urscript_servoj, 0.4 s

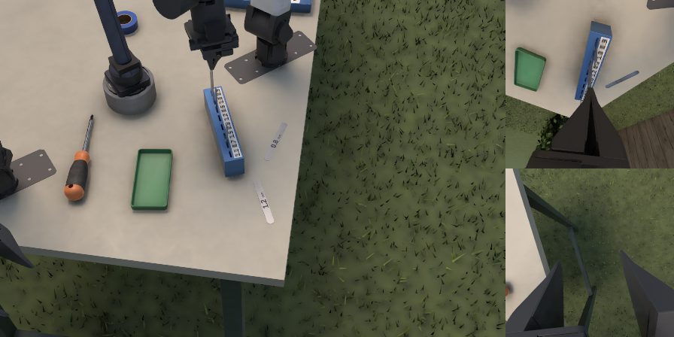R joints -34 -8 124 58 61 108, 346 -349 115, 36 35 -87, 65 -76 -4, 75. L joints 69 -18 113 74 103 50, 138 111 144, 27 -8 -96, 30 95 0, 0. Camera 898 -306 970, -50 34 -80, 55 83 0
servoj([-0.5960, -0.1466, 2.1655, 1.0113, 1.0572, 1.8802]) # right
rq_move(0) # right
servoj([1.2027, -0.3121, 1.9789, 1.2969, 1.7935, 0.8772]) # left
rq_move(255) # left

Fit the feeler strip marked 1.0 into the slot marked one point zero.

servoj([1.2022, -0.2591, 1.9788, 1.2930, 1.7959, 0.8772]) # left
